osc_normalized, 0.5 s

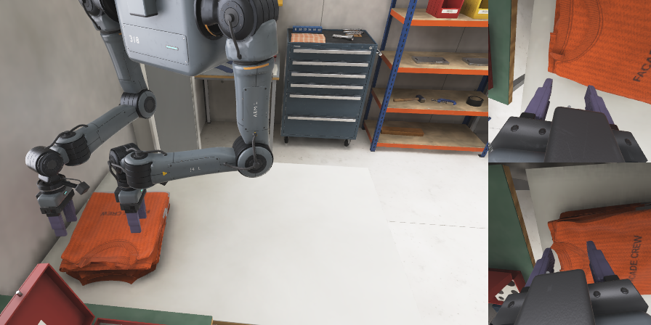R 393 -154 181, 12 9 -99, -78 -60 -15, 57. L 266 12 181, 13 10 -99, -78 -60 -16, 57. Base. Camera 635 647 869, -67 -46 -58, -56 83 0

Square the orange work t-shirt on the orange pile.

[0.156, 0.121, -0.228, 0.105, -0.140, 0.001, -0.15, 0.136, 0.144, -0.226, 0.103, -0.125, 0.000, -0.16, 0.000, 0.000, 0.000]
